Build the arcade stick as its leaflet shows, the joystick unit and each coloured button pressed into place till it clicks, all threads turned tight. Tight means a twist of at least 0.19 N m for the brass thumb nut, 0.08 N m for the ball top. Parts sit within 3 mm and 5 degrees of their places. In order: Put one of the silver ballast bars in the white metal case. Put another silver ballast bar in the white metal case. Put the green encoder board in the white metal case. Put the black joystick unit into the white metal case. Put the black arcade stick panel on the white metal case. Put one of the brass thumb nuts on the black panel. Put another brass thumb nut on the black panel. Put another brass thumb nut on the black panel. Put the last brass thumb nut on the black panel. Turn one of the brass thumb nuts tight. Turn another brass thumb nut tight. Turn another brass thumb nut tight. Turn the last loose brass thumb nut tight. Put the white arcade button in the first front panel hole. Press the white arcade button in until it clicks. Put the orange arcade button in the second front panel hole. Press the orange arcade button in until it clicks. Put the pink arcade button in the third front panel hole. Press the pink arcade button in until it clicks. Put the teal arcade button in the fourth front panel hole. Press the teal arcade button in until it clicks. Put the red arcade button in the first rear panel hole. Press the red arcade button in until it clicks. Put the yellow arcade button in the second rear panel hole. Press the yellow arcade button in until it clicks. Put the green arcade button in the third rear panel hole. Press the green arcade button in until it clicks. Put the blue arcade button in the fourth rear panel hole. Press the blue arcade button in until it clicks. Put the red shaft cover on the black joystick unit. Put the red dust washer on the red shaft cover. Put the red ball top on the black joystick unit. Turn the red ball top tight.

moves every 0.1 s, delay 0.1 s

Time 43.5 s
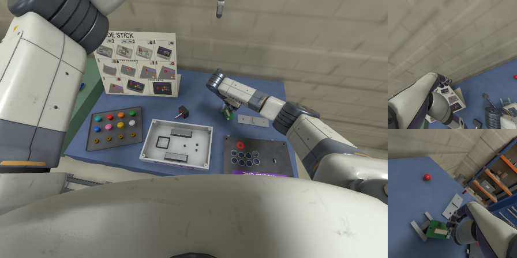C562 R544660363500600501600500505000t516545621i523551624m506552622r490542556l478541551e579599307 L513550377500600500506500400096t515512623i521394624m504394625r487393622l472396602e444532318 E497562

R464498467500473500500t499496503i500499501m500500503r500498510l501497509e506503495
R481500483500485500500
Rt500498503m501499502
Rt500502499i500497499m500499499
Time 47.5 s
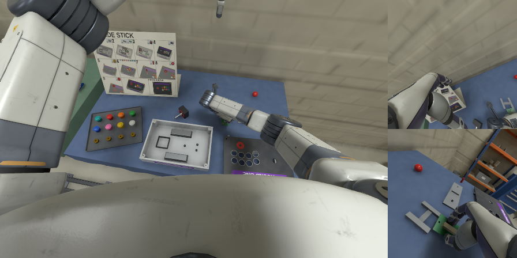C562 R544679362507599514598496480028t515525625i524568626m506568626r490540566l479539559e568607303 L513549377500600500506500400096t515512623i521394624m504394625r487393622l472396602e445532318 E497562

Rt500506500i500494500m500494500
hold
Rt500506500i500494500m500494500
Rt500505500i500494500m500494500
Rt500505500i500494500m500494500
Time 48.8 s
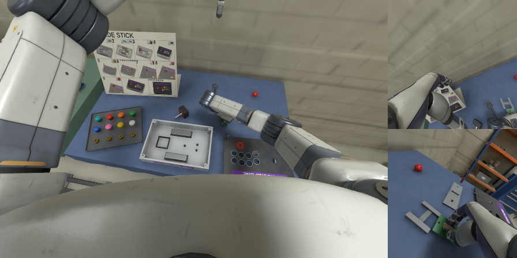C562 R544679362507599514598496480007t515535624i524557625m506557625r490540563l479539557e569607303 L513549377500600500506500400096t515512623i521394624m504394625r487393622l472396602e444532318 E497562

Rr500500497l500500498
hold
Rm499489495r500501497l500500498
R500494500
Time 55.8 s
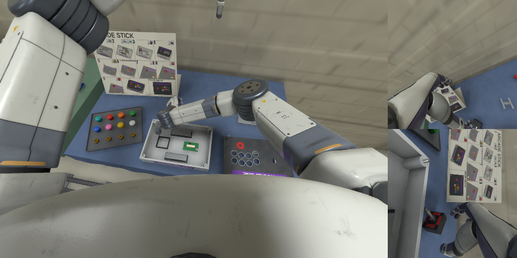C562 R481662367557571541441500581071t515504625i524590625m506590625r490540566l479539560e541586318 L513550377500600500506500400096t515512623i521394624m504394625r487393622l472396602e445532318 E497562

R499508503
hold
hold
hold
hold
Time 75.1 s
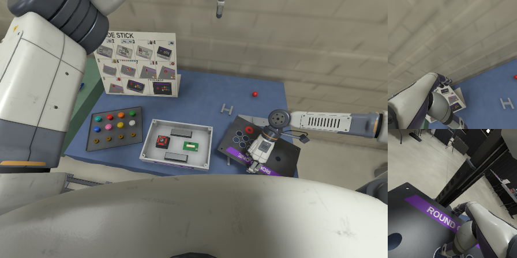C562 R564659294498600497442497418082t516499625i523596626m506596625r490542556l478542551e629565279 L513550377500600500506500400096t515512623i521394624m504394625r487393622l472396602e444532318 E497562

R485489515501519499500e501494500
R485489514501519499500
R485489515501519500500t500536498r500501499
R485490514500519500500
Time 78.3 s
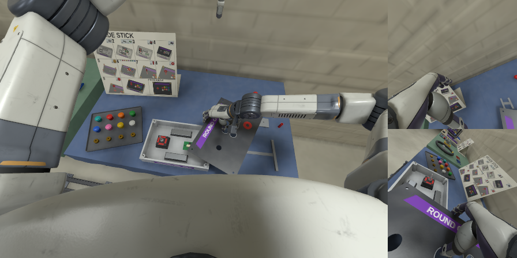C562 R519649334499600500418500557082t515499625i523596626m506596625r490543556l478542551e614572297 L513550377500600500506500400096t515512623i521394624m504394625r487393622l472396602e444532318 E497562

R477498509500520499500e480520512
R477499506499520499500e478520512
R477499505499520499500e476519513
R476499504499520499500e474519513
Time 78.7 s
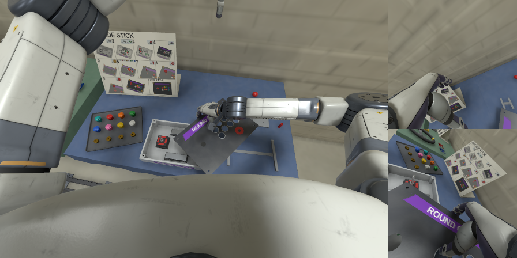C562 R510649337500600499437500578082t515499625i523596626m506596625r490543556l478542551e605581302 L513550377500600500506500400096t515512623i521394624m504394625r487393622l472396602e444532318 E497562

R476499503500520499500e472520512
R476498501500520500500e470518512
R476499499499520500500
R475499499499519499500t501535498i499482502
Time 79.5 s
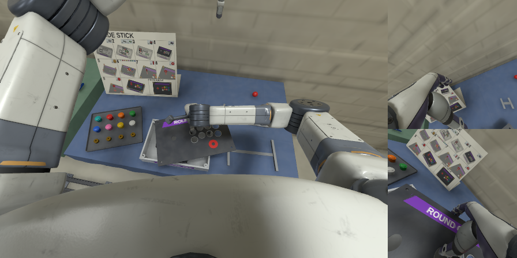C562 R492649338499600499484501599082t515499625i523596626m506596625r490543556l478542551e582594308 L513550377500600500506500400096t515512623i521394624m504394625r487393622l472396602e445532318 E497562

R476500498499519499500e460511504
R478507498499517500500e464511501
R482514499499514500500
R490522500499508500500
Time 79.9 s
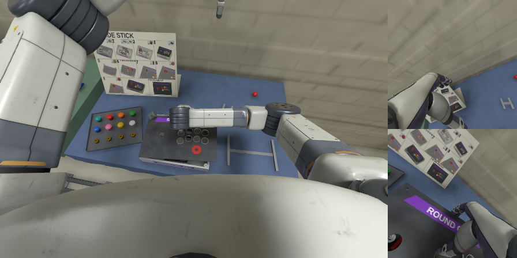C562 R482652338499600499512501599082t515499625i523596626m506596625r490543556l478542551e563601309 L513550377500600500506500400096t515512623i521394624m504394625r487393622l472396602e445532318 E497562

R496525499499503500500
R501524499
R500520499
R500512500
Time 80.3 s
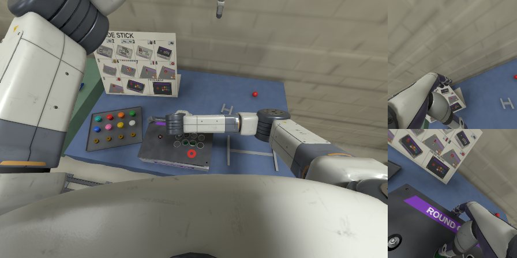C562 R481661337499600499515501599082t515499625i523596626m506596625r490543556l478542551e561604307 L513550377500600500506500400096t515512623i521394624m504394625r487393622l472396602e444532318 E497562

hold
hold
hold
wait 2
R500498500498500501500
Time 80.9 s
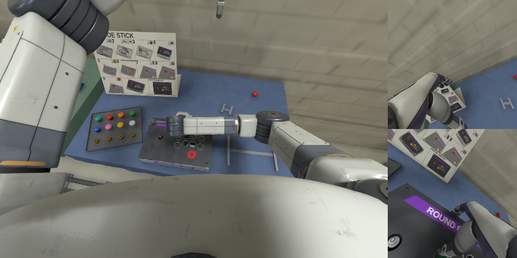C562 R481663337499600499514501599082t515499625i523596626m506596625r490543556l478542551e561606306 L513550377500600500506500400096t515512623i521394624m504394625r487393622l472396602e444532318 E497562

hold
R500499500
hold
hold
R500500500500499502500
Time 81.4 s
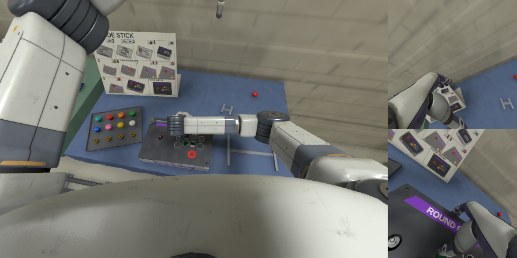C562 R481663337498600498514502599082t515499625i523596626m506596625r490543556l478542551e561606306 L513550377500600500506500400096t515512623i521394624m504394625r487393622l472396602e444532318 E497562

R500501500501498503500
R500503500
R500503500e502499501
R500502500500501501500e500499501
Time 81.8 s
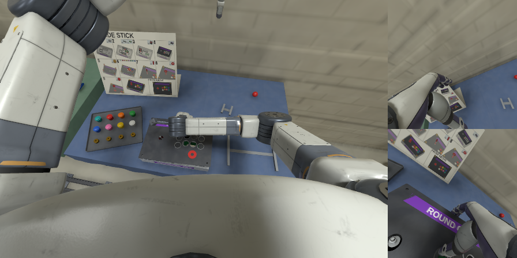C562 R480664338496600499513501599082t515499625i523596626m506596625r490543556l478542551e562606305 L513550377500600500506500400096t515512623i521394624m504394625r487393622l472396602e444532318 E497562

R500501500500502501500
R500500500499502500500
R500500499499502500500
R500500500499502500500
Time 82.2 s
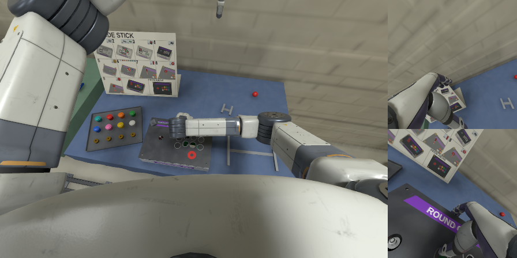C562 R480665338495600500515501599082t515499625i523596626m506596625r490543556l478542551e562606305 L513550377500600500506500400096t515512623i521394624m504394625r487393622l472396602e444532318 E497562

R500500500499502500500
R500500500499500501500
hold
R501500499500498501500t503534498m500481499
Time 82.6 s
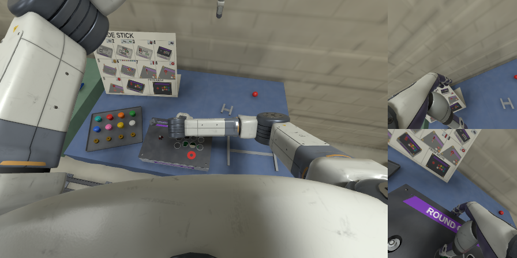C562 R481665338495600500516501599082t514499625i523596626m506596625r490543556l478542551e562607305 L513550377500600500506500400096t515512623i521394624m504394625r487393622l472396602e445532318 E497562

R501500499500498501500
R501500499500499501500
R500500500500500501500
R500500500500501502500
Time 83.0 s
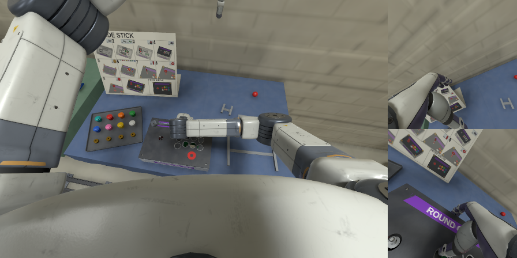C562 R481666337494600501514500599082t515499625i523596626m506596625r490543556l478542551e563607305 L513550377500600500506500400096t515512623i521394624m504394625r487393622l472396602e444532318 E497562

R500501500
R500500500500500501500
hold
hold
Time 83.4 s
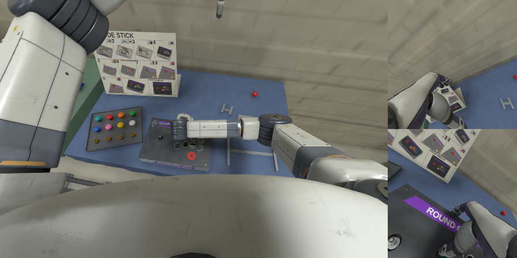C562 R481666337492600502515500599082t515499625i523596626m506596625r490543556l478542551e563607304 L513550377500600500506500400096t515512623i521394624m504394625r487393622l472396602e444532318 E497562

R500501500
R500504500
R500506499
R500505500499500500500
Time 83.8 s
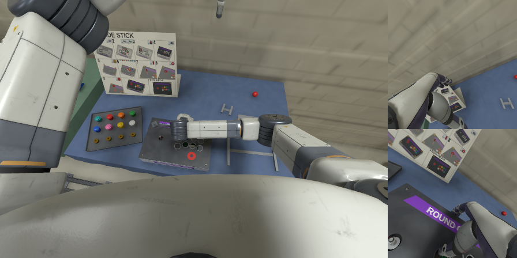C562 R481667338492600502515499599082t515499625i523596626m506596625r490543556l478542551e563608304 L513550377500600500506500400096t515512623i521394624m504394625r487393622l472396602e444532318 E497562

hold
hold
R500499499499500500500
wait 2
R500500499500500500500t501526500i499487501m500486500
Rt500509501i500496501m500495501
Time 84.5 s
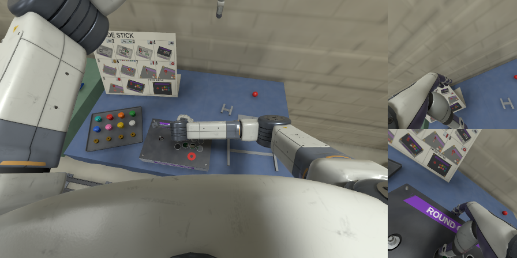C562 R481669338493600502515499599082t515499625i523596626m506596625r490543556l478542551e563608303 L513550377500600500506500400096t515512623i521394624m504394625r487393622l472396602e444532318 E497562

Rt500499500i500501500m500501500
R500500500t500497500i500503500m500503500
Rt500496500m500503500
Ri500502500
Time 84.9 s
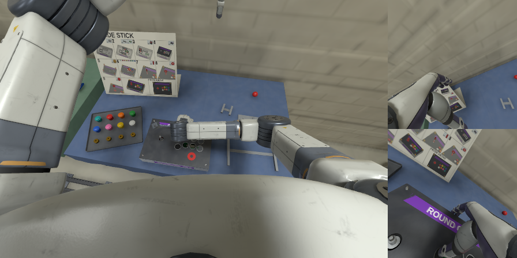C562 R481669337493600502515499599088t515496625i523599626m506599625r490543556l478542551e563608304 L513550377500600500506500400096t515512623i521394624m504394625r487393622l472396602e444532318 E497562

Rt500498500i500500501m500503500r500499501l500499501
Rt500498500i500501500r500499502l501497503
Rr500498506l500499504
Rr500499504l500499504
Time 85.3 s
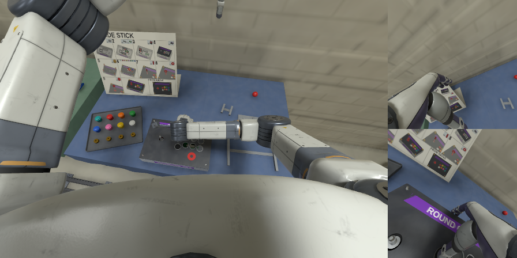C562 R481669338493600502515500599092t515493625i523600626m506602626r490542557l478540552e563608304 L513550377500600500506500400096t515512623i521394624m504394625r487393622l472396602e444532318 E497562

Rt500499500i500502500
Rr500500502l500500503
Rt500499500l500500503
Rr500500502
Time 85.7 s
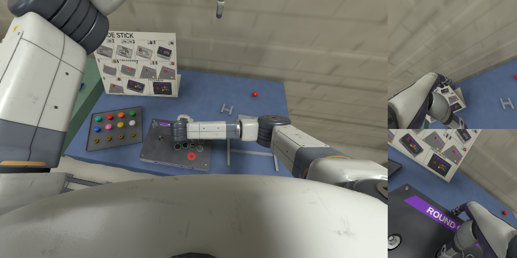C562 R481669338493600502515500599094t515492624i523601626m506602626r490541562l478539556e563608304 L513550377500600500506500400096t515512623i521394624m504394625r487393622l472396602e444532318 E497562

Rr500500502l501500502
Li501500500r500508501l500501501
Rr500500502l501500501 Li502500500m501500500r500538496l502520507
Li502500500m502500500r502563471l505552498
Rr500500502l500500501 Lr502554450l507563471
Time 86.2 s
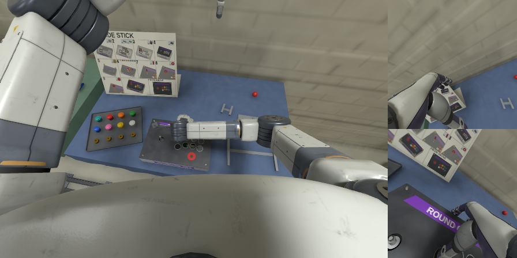C562 R481669338493600502515500599095t515491624i523601626m506602626r490541564l479539559e563608304 L513550377500600500506500400096t515512623i522395624m505394625r487419621l473408607e444532318 E497562

Rr500499501 Lr502527451l505542452
Lr501505473l502513461
Ll500500482
Lr501500498
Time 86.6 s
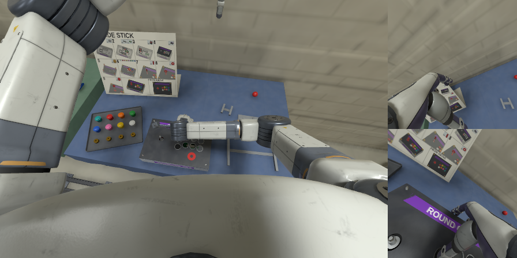C562 R481669338493600502515500599095t515491624i523601626m506602626r490540566l479539560e563608304 L513550377500600500506500400096t515512623i523394624m506394625r490460569l478462565e444532318 E497562

R500495500 L496504498500501500500t500489501i501515501m500512500r500500498l501500498
R500487500 L490512496500502500500t500488501
R504475499e507489508 L480523492500504500500t500487501i500513500m500512500
R511465498500498499500 L471534489500506500500t500488500i500511500m500512500
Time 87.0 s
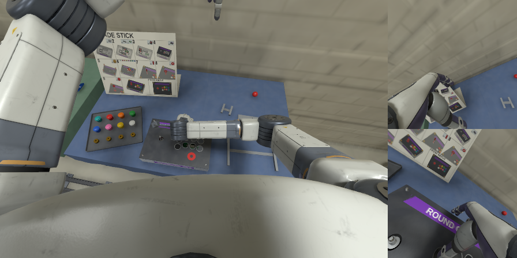C562 R481665337492600502515499599095t515491624i523601626m506602626r490540566l479539560e564606305 L510553375500600500504500400080t515502624i524409625m506404625r490460566l479461560e438536319 E497562

R523464495500496499500 L465540487500507500500t500487500i500512500m500512500
R536473492500493498500 L463543485499507500500t500488500i500512500m500512500
R546482490499492498500e550483497 L464543485499508500500t500489500i500510500m500512500
R550485490499491498500e554480493 L465543485499508500500t500491500i500505500m500505500e452529487
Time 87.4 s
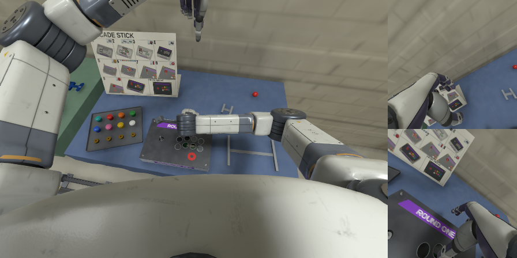C562 R492653335494600502508499600095t515491624i523601626m506602626r490540566l479539560e579600306 L497569370500600500494500400052t515487624i524422625m506419625r490460566l479461560e419549317 E497562

R550486490499491498500e554478488 L465543485500508500500t500498500i500503500m500505500e453526483
R549487490500491498500e553476483 L463543485500507500500t500497500m500503500
R549487489500491498500e553474479 L462544484499508500500i500503500m500502500
R549487489499491498500e551472475 L463543485499508500500t501488498i499507499m500506498r500499498l500499498
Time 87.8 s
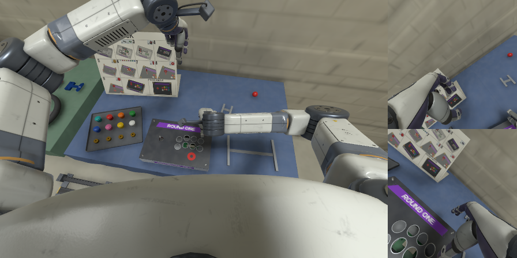C562 R512647331497600501495499600095t515491624i523601626m506602626r490540566l479539560e601591300 L482587364500600501483501401041t515482625i524426625m506425625r490460566l479461560e400560309 E497562

R549487490499492498500e549471471 L464542485500508500500t500496499i500502499m500503499r500499500l500499500
R548487491500492498500e546469468 L464543485500507500500t500501500i500498500m501500500
R539494491500493498500 L464543485499507500500r500500501l500501501
R524504495 L463543485499507500500m500498501
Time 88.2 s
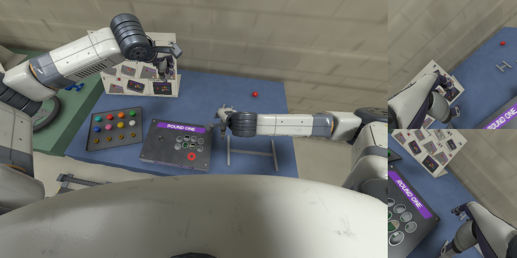C562 R532642327499600500484499599095t515491624i523601626m506602626r490540566l479539560e619579288 L467604357500600500473500404034t515477624i524428625m506428625r490459566l479460559e384568296 E497562

R511509498499498499500 L463543486500508500500
R504506500 L463544486500508500500
R501502500 L463544486500508500500
L464543485500507500500
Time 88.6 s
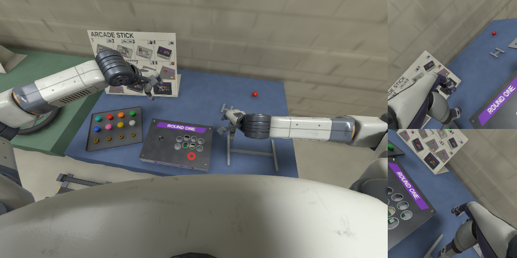C562 R536644326500600500481500598095t515491624i523601626m506602626r490540566l479539560e621578285 L452622351500600500462500407038t515479624i524427625m506426625r490460566l478461560e373573280 E497562

L464542485500507500500
L463543485500508500500e483497469
L463543485500508500500
L463543485500507500500
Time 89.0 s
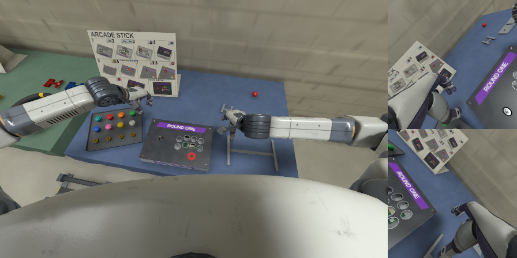C562 R536644326500600500481500598095t515491624i523601626m506602626r490540566l479539560e621578285 L438639345500600500452500412038t515479624i524427625m506426625r490460566l478461560e366573268 E497562

L464543485500507499500
L463543485500507499500
L463543485500508500500
L464543486500508500500
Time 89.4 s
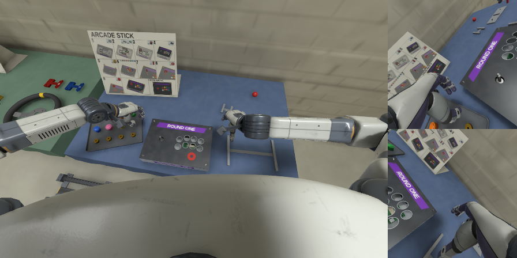C562 R536645326500600500481500598095t515491624i523601626m506602626r490540566l479539560e621578285 L425655340500600500444500417038t515479624i524427625m506426625r490460566l478461560e363573262 E497562

L471538489500506500500
L482532493
L493521497500502501500
L498510499
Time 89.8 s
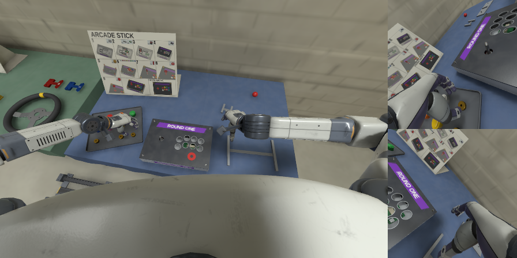C562 R536645326500600500481500598095t515491624i523601626m506602626r490540566l479539560e621578285 L413671335501600500438500422038t515479624i524427625m506426625r490460566l478461560e364576260 E497562

hold
hold
hold
hold
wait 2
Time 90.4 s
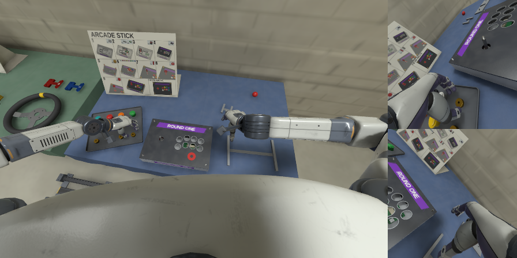C562 R536645326500600500481500598095t515491624i523601626m506602626r490540566l479539560e621578285 L413673335500600500437500422038t515479624i524427625m506426625r490460566l478461560e364576260 E497562

L498508500
L496516500
L497521500501499499500e505508507
L498519500e505509506
L500512500500500500500
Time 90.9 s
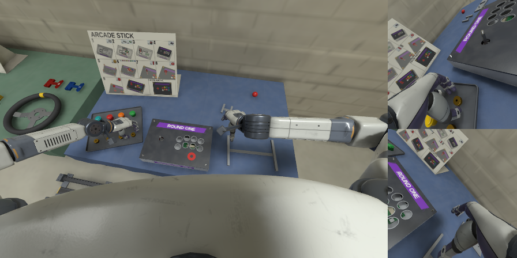C562 R536645326500600500481500598095t515491624i523601626m506602626r490540566l479539560e621578285 L412679335501600500438501422038t515479624i524427625m506426625r490460566l478461560e365579262 E497562

hold
hold
Lt500494500i500506500m500506500
Lt500488500i500512500m500512500
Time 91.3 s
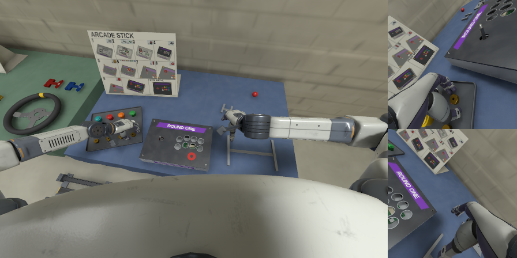C562 R536644326500600500481500598095t515491624i523601626m506602626r490540566l479539560e621578285 L412681335500600500437500422036t515479624i524428625m506428625r490460566l478461560e366580262 E497562

Lt500488500m500512500
Lt500496499i500502499m500502499
Lt500493498i499502499m500502498r500500497l501499498
Lt501488496i499504498m500504497
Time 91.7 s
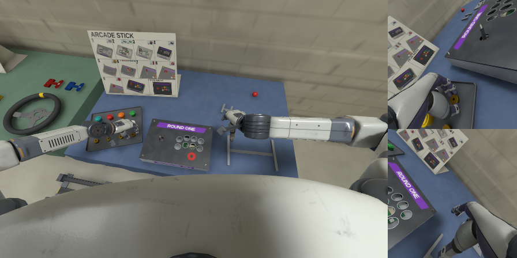C562 R536644326500600500481500598095t515491624i523601626m506602626r490540566l479539560e621578285 L412681335500600500437500422020t515470624i524436625m506435625r490460566l479461559e366579262 E497562

Lt501489497r500500497l501500497
Lm500506498r500500497l501500497
Li499505499r500500497
Lr500500497l500500498
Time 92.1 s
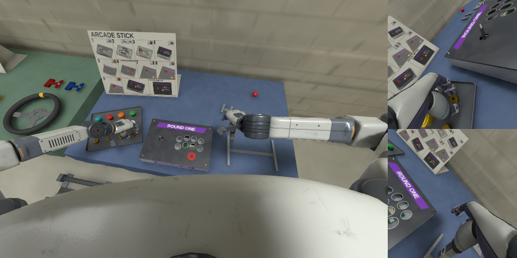C562 R536644326500600500481500598095t515491624i523601626m506602626r490540566l479539560e621578285 L412681335500600500437500422018t515469624i523437625m506436625r490460561l479461555e366580262 E497562

Lr500500497l500500498
hold
L500494500r500499497l500499498
L500485500
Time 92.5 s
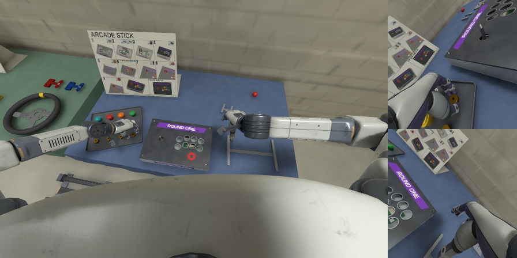C562 R536644326500600500481500598095t515491624i523601626m506602626r490540566l479539560e621578285 L412680335500600500437500422018t515469624i523437625m506436625r490460559l479460553e366579262 E497562

L501471500
L505458498r500499499l500499499
L513452494
L524456488
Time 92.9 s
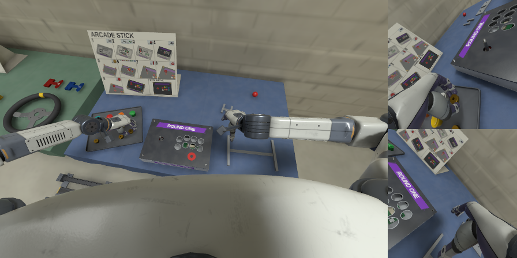C562 R536644326500600500481500598095t515491624i523601626m506602626r490540566l479539560e621578285 L413668334500600501437501422018t516469624i523437625m506436625r490459557l478459552e363574259 E497562

L535466483t500490498r499499499l500499499
L543478480
L548488478
L550494477
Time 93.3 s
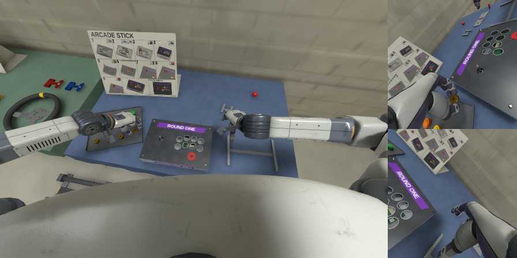C562 R536644326500600500481500598095t515491624i523601626m506602626r490540566l479539560e621578285 L430655326500600500437500422018t515469624i523437625m506436625r490458556l478458551e361572256 E497562

L550497477
L551498477e511523513
L550498477e514524516
L550498477
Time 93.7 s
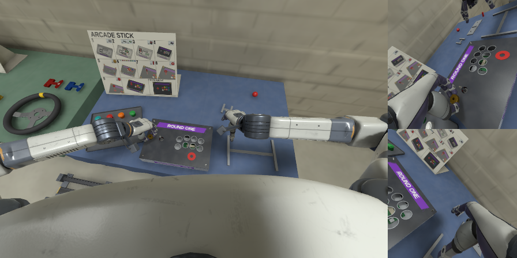C562 R536644326500600500481500598095t515491624i523601626m506602626r490540566l479539560e621578285 L450654317500600500437500422018t515469624i523437625m506436625r490458556l478458551e365580260 E497562

L551498476
L551497476
L550497476
L549497477
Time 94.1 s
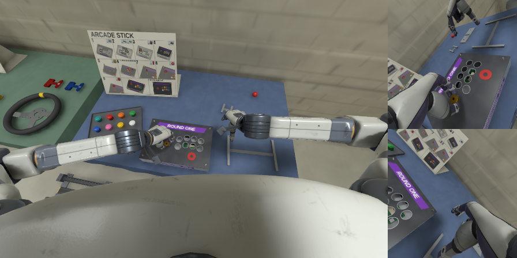C562 R536644326500600500481500598095t515491624i523601626m506602626r490540566l479539560e621578285 L468653309500600500438500422018t515469624i523437625m506436625r490458556l478458551e372591266 E497562

L550498477e538535519
L550498477e543534519
L550498477e547534516
L550498476e551533513
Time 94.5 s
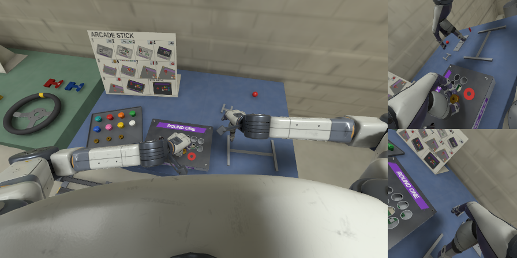C562 R536644326500600500481500598095t515491624i523601626m506602626r490540566l479539560e621578285 L489652300500600500437500422018t515469624i523437625m506436625r490458556l478458551e387605273 E497562

L549501477e552531509
L546506478e549527503
L536513483e538520498
L520518491
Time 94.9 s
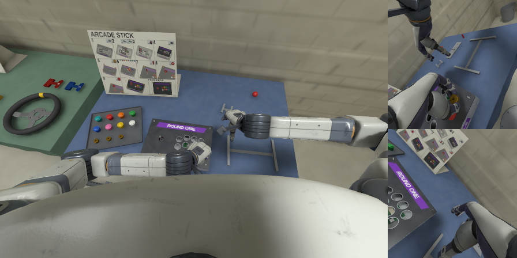C562 R536644326500600500481500598095t515491624i523601626m506602626r490540566l479539560e621578285 L509654290500600500437500422018t515469624i523437625m506436625r490458556l478458551e411619276 E497562

L507517497
hold
Lt500490497i500505499m500504499r500499500
hold
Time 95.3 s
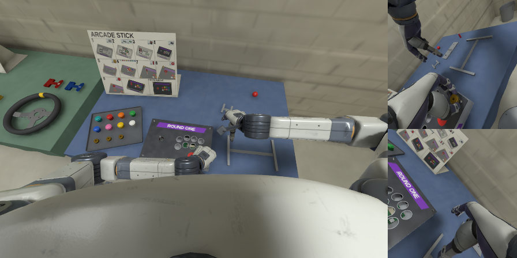C562 R536644326500600500481500598095t515491624i523601626m506602626r490540566l479539560e621578285 L511658289500600500437500422018t515469624i523437625m506436625r490458556l478458551e413621275 E497562

hold
hold
hold
hold
hold
